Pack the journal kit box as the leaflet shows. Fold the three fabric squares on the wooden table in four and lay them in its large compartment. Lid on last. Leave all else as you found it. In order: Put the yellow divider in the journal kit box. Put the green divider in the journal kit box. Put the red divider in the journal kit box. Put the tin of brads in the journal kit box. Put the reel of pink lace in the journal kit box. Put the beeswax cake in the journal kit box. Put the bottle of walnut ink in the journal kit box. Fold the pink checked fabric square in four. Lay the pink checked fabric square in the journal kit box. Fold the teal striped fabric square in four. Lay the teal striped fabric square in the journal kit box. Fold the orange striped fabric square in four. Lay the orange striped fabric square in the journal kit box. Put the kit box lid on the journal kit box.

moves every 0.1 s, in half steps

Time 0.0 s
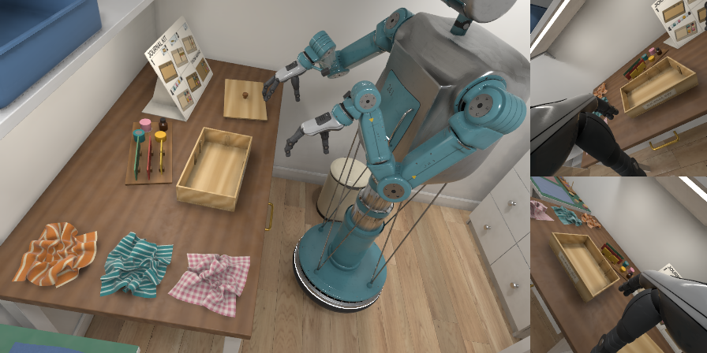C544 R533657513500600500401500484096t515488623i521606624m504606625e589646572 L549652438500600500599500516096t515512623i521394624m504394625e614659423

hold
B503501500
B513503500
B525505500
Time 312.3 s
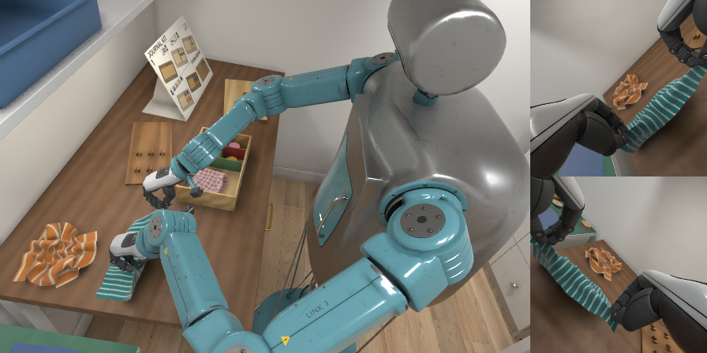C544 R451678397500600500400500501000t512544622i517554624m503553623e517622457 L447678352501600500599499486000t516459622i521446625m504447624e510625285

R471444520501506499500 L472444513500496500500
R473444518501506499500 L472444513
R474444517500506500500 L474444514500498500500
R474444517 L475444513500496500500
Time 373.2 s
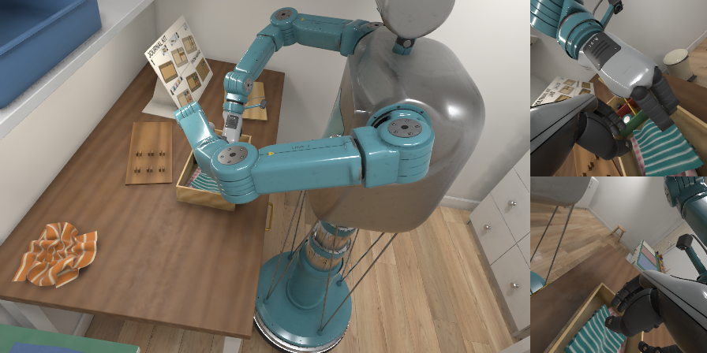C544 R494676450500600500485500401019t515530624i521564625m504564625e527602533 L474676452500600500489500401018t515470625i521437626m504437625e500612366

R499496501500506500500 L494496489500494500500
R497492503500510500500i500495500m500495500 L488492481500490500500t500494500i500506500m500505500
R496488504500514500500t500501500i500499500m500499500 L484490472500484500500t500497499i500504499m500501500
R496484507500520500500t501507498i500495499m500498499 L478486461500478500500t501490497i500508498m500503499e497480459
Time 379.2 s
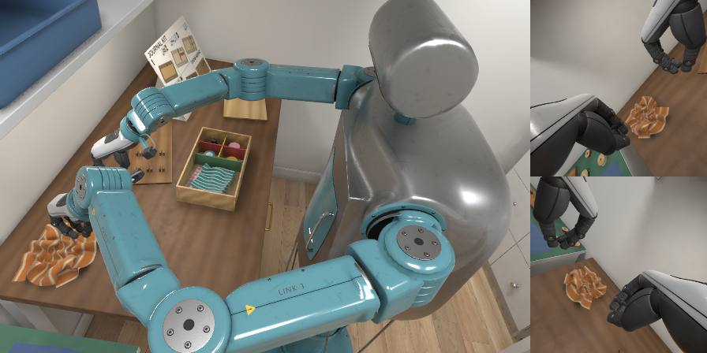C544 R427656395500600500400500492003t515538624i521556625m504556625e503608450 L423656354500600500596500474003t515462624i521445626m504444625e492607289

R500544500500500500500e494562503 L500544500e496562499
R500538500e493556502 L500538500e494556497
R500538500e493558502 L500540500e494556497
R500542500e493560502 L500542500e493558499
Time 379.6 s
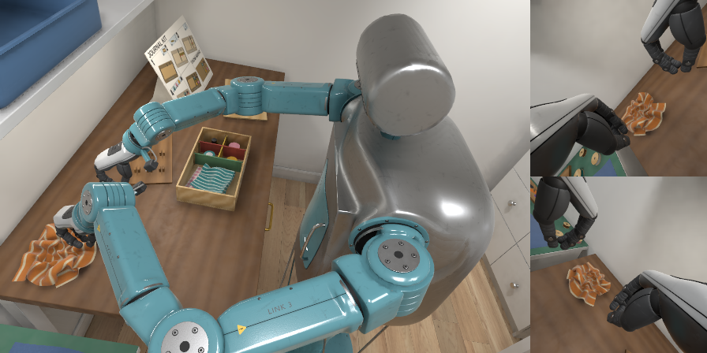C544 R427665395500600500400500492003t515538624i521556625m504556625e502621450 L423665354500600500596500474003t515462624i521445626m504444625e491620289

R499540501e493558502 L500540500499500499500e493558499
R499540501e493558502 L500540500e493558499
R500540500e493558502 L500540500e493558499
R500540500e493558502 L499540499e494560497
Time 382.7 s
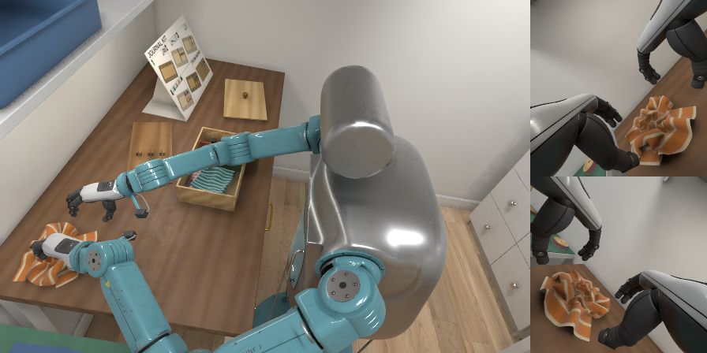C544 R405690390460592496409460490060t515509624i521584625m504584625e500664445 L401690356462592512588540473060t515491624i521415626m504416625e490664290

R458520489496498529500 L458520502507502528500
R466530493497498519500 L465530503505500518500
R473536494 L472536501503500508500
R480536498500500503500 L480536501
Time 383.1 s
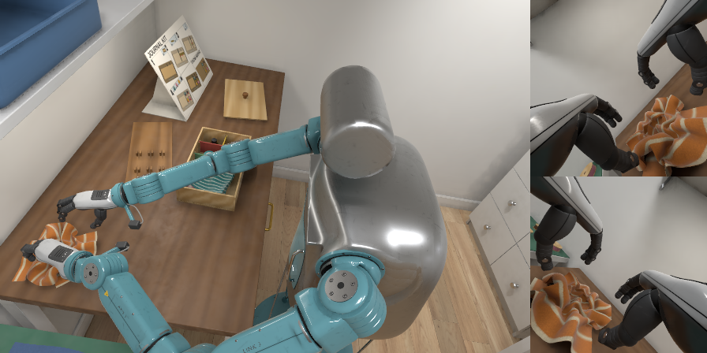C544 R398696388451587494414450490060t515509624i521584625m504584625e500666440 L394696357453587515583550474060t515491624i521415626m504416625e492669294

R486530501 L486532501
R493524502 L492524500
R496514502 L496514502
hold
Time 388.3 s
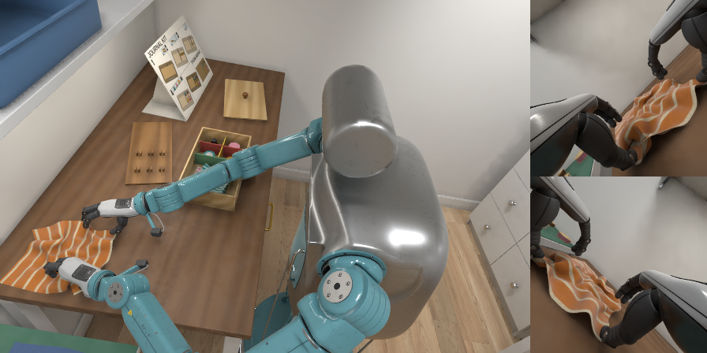C544 R410706392450586494414449491056t515514624i521584625m504584625e509677446 L405706352452586516582551474055t515486624i521415626m504416625e501677288

R506520505t498480499 L507522495t499522498
Rt499480498 Lt499523498
Rt499479498
Lt499522498
hold
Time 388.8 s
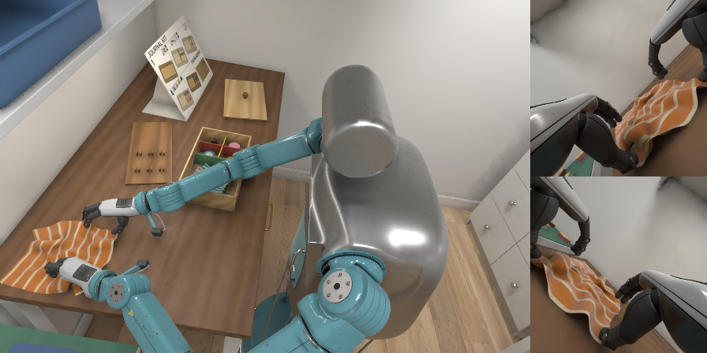C544 R410705393450586494414449491058t515511624i521584625m504584625e509678447 L406705352452586516582551474059t515489624i521415626m504416625e501677287

Lt500521497
Rt499482498 L501524496499498499500t500520497
R502520504 L501522496t500518497
R502516504t499483498 L503518497t500516498
R503508503t499485498 L501510499t500514498
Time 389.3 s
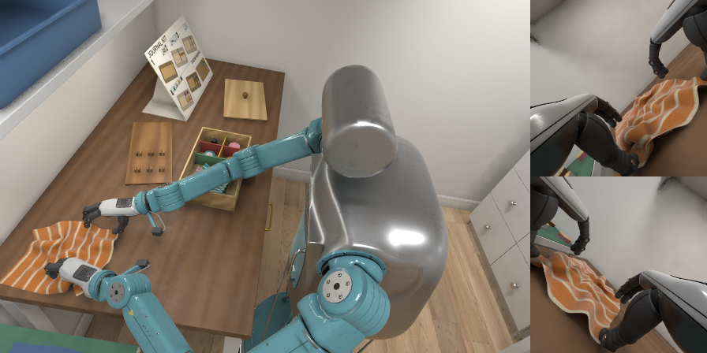C544 R410705393450586494414450491059t515510623i521584625m504584625e509678447 L406706352452586515583550474060t516491623i521415626m504416625e501677287

R501500501t499490500i500497500m500497500 L501500499499500499500t500509500i500503500m500503500
R500492503501500499500t500503501i500491500m500491500 L501492499497500497500t499497502i500508500m500509501
R500484503503500494500t500510502i500488500m500488500 L501484499497498494500t499490502i500511500m500512501
R503480503502502486500i500488500m500488500 L503478500496496486500i500512500m500511500
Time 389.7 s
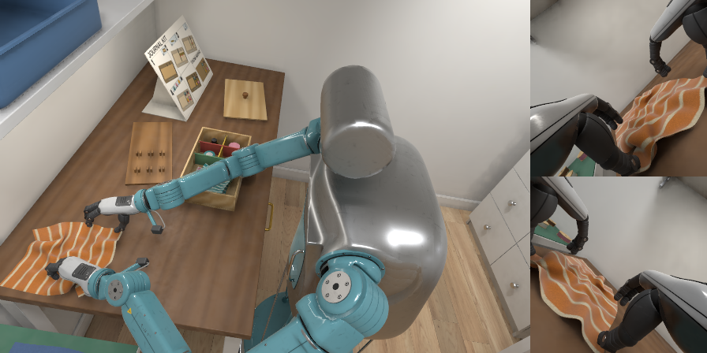C544 R411704393452588495413452490053t515509624i521576626m504577625e509677448 L406704352454588513584547474054t515492624i521423626m504424626e500676287

R504480501503502476500t500510500i500495500m500495500 L503478500495496476500t500491500i500505500
R504482501504502471500t500509500i500497500m500496500 L506484500493496472500t500491500i500504500
R504486501503504470500t500506500m500499500 L506486500493496472500t500490500
R506486503503504470500t501505499i500494499m500496499 L506486500491496471500t500495499i500507499m500503499
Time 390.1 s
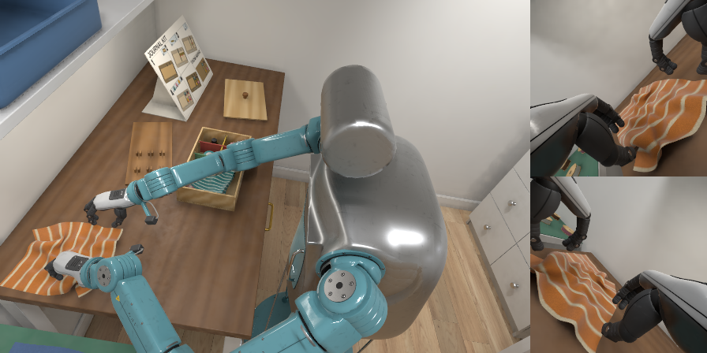C544 R412700394470595498405470492035t515520625i521570625m504570625e504670446 L408700351471595508592530475035t515480625i521430626m504430625e494669288

R506486503503504470500t500502500i500499500m500499500 L506486500491496471500t500499500i500501500m500501500
R506488503501504472500t500504500i500498500m500499500 L507486498493498472500t500498500i500501500
R504488501503504473500t501512498i500494499m500497500 L506488497493498475500t501489498i500505498m500502499
R503490503502504477500t500502500i500502500m500501500 L504490498495496479500t500498500i500499500m500499500
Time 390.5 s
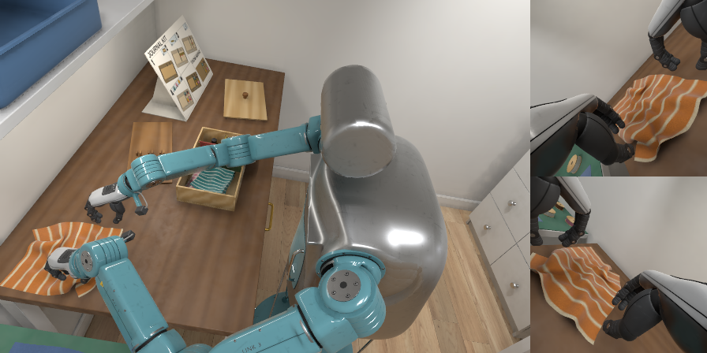C544 R414697394491600500401491494026t515526624i521566625m504568625e499663442 L410697351491600502597509476028t515475624i521433625m504432625e489663293

R503492503502502483500 L503492500496496483500
R503496503502502489500 L501494501497498489500
R501496501501502493500 L500496500498500493500
R500500500500500497500
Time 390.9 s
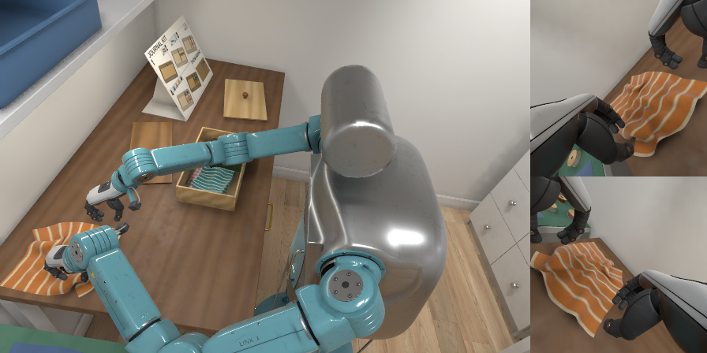C544 R415696395500600501400500496030t515525624i521569625m504569625e497659439 L411696351500600499597500478030t515476624i521431625m504431625e487660296

L500500500
hold
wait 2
L500502500500500503500t500504500i500496500m500496500
L499502499502502504500t500509500i500490500m500490500
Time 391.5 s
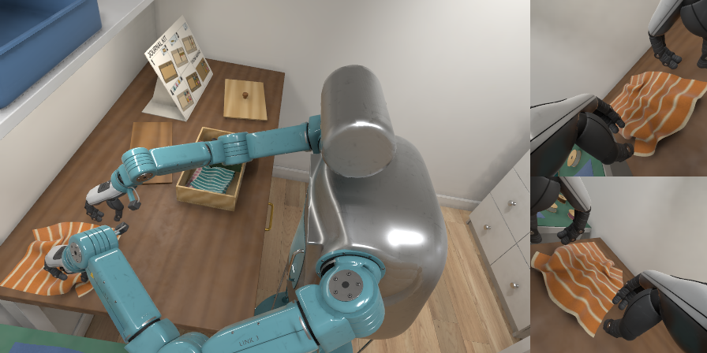C544 R415696395500600501400500495030t515525624i521569625m504569625e497659439 L411696351500600500597500477031t515477624i521430625m504430625e487661295

L497502497503502508500t500509500i500490500e505502486
L494504497504504514500
L494506497504506520500
L491506498508506524500
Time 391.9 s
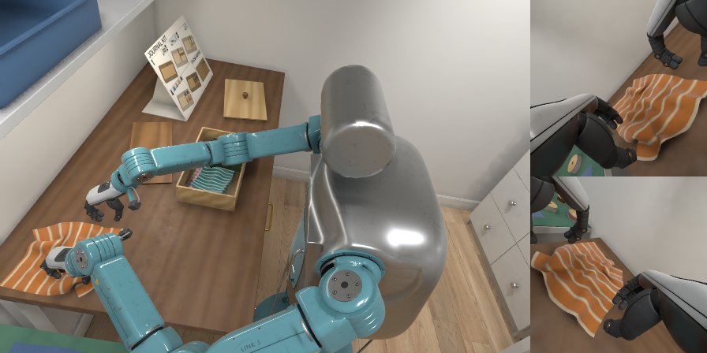C544 R415696395500600501400500495030t515525624i521569625m504569625e497659439 L410697350490599502596510474049t515485624i521421625m504421625e489662292

L490504496508508526500
L490504496508508526500
L490506496510508528500
L490508496510508528500
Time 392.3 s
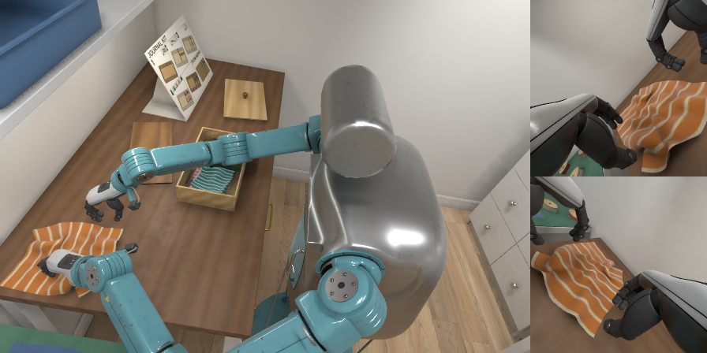C544 R415696395500600501400500495030t515525624i521569625m504569625e497659439 L407697350471595510591530471050t515485624i521421625m504421625e494667286

L493512496507506525500
L494516497505506518500
L497520497502504510500
L499522499
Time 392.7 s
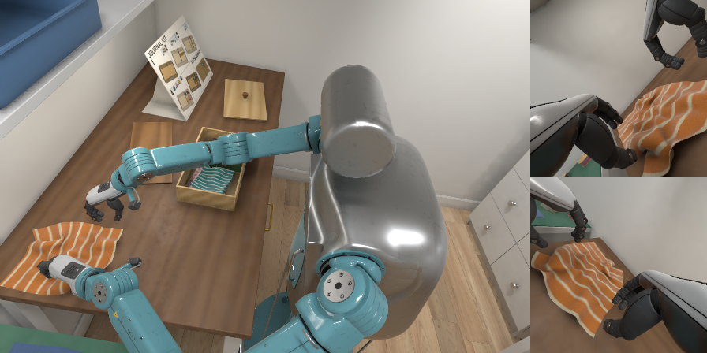C544 R415696395500600501400500495030t515525624i521569625m504569625e497659439 L405700349459590515584543468050t515485624i521421625m504421625e498672284

L500518500
L500510500
L500506500
hold
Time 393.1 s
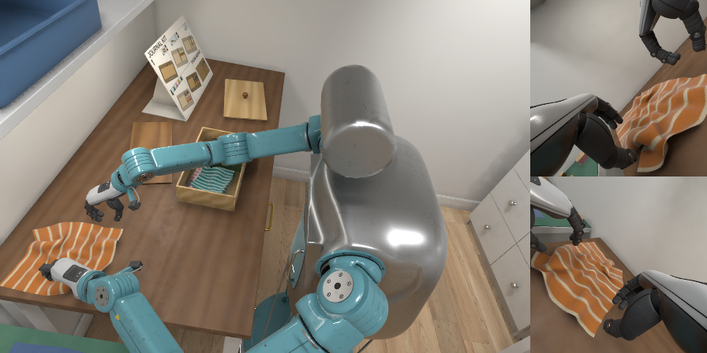C544 R415696395500600501400500495030t515525624i521569625m504569625e497659439 L405703349459590515584544468050t515485624i521421625m504421625e499673285

hold
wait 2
L500504500
L500508500
L500510500
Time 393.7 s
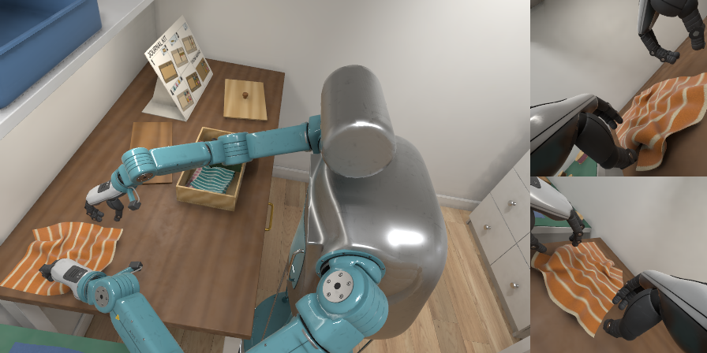C544 R415696395500600501400500495030t515525624i521569625m504569625e497659439 L405704349459590515584544468050t515485624i521421625m504421625e499673285

L500510500503500500500
L500512503
L500512503
L500508500
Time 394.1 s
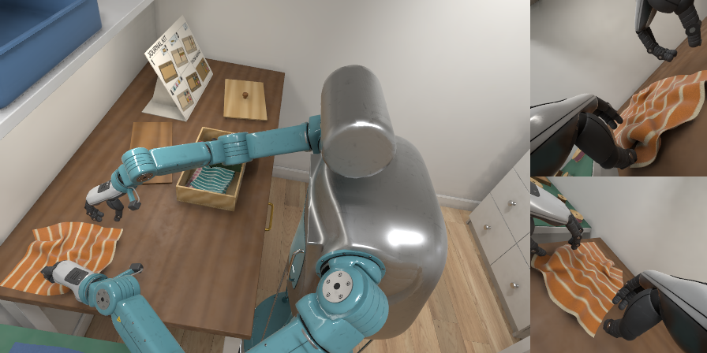C544 R415696395500600501400500495030t515525624i521569625m504569625e497659439 L405706350459590516584544469050t515485624i521421625m504421625e499674286

L499506499
hold
L500500500
hold
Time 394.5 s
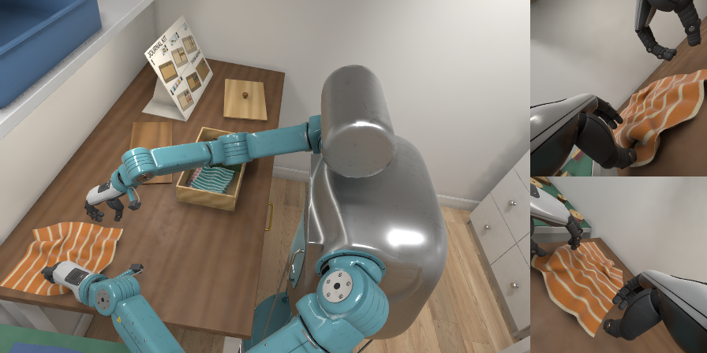C544 R415696395500600501400500495030t515525624i521569625m504569625e497659439 L405706350459590516584544469049t515485624i521421625m504421625e499674286

hold
Lt500501500
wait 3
L500502500
L500504500
Lt500501501
L500506500t500502501
L506506500
L513506498
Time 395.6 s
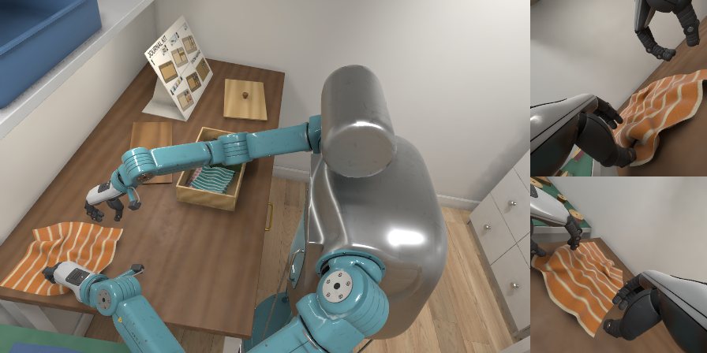C544 R415696395500600501400500495030t515525624i521569625m504569625e497659439 L406706350459590516584544469047t515483625i521421625m504421625e500675286

L515506498
L518504498t501505500
L520504499
L518506500t501506500
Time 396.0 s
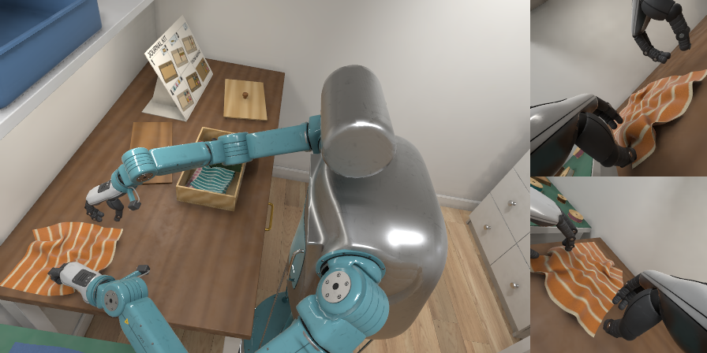C544 R415696395500600501400500495030t515525624i521569625m504569625e497659439 L409706350459590516584544469048t515484625i521421625m504421625e502676284

L517506499
L518506498t500506500
L518506498t500507500
L520506499t500507500
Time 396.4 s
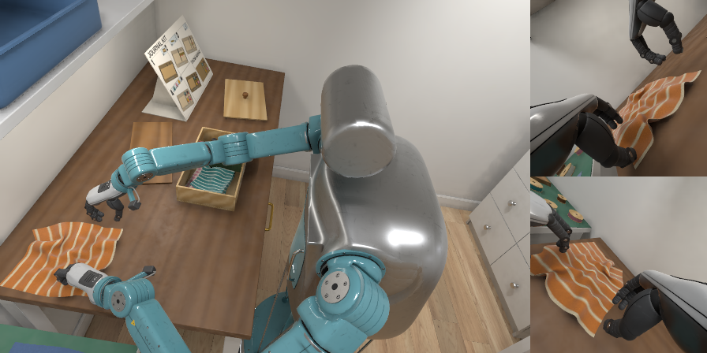C544 R415696395500600501400500495030t515525624i521569625m504569625e497659439 L413706349459590516584544469048t515484624i521421625m504421625e504677282

L520506499
L518506498t500507500
L517506499t500507500
L517506499t500507500
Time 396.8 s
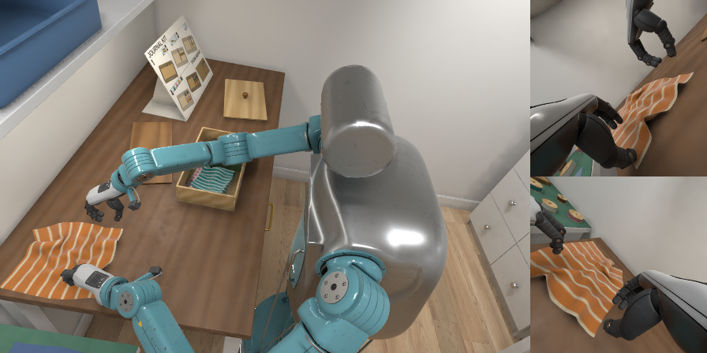C544 R415696395500600501400500495030t515525624i521569625m504569625e497659439 L416706349459590516584544469049t515485624i521421625m504421625e506678280

L520506499t500507500
L518506498t500507500
L513506498
L506506500
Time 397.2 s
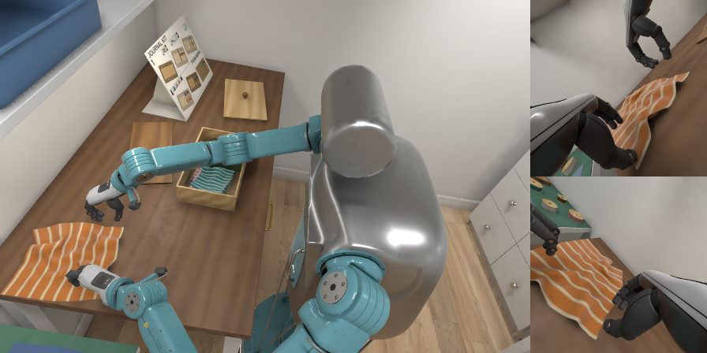C544 R415696395500600501400500495030t515525624i521569625m504569625e497659439 L419706349459590516584544469050t515486624i521421625m504421625e508678279

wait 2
L501504501
L501500501
L503492500
L501484499499500499500t501500501i500503500m500502500
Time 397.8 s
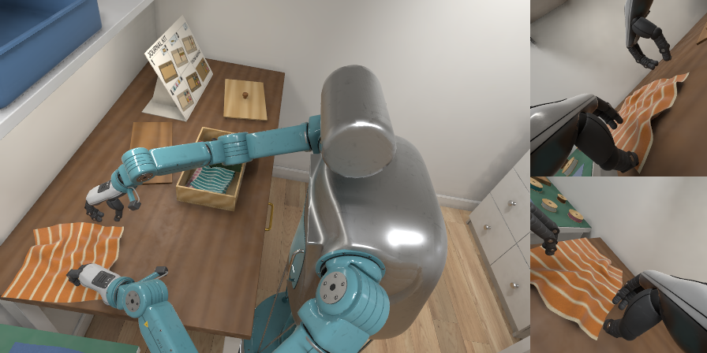C544 R415696395500600501400500495030t515525624i521569625m504569625e497659439 L419705349459590516584544469055t515491624i521421625m504421625e508678279

L499476499497498497500t500489500i500508500m500508500
L499474501497498492500t500487500i500505500m500505500
L499478504496496483500t500488500i500505500m500505500
L496482504493492475500t500496500i500504500m500504500
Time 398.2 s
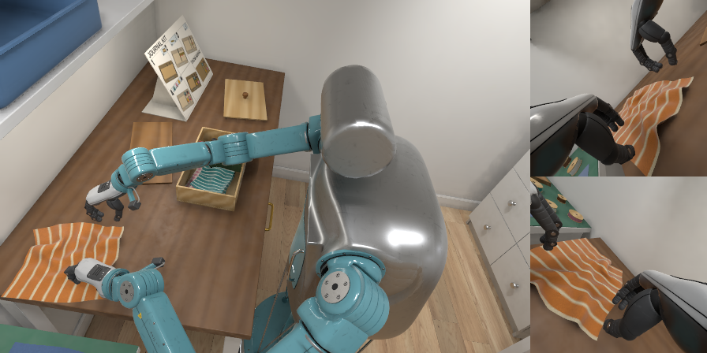C544 R415696395500600501400500495030t515525624i521569625m504569625e497659439 L419701349467594512589535470035t515478625i521427625m504427625e504675279

L496484504490492472500t500497500
L497482503491492471500t500495499i500505499
L499484501491492471500t500499500i500501500
L497486503492492474500t500495499i500504500m500502500
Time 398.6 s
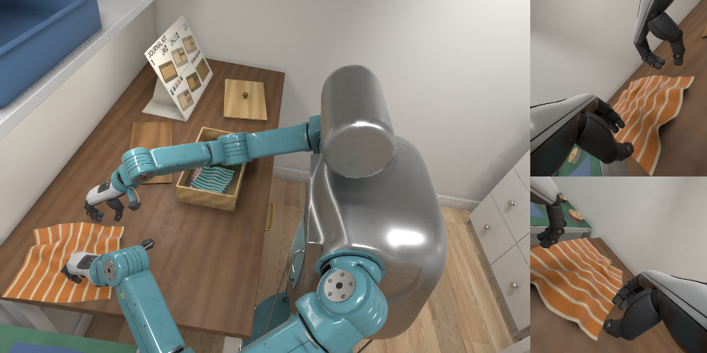C544 R415696395500600501400500495030t515525624i521569625m504569625e497659439 L420697349487599504596513474029t515475624i521432625m504430625e496669285

L497488503492494476500t500501500i500499500m501500500
L497490503493496481500i500499500
L499492501496496486500m500499500
hold
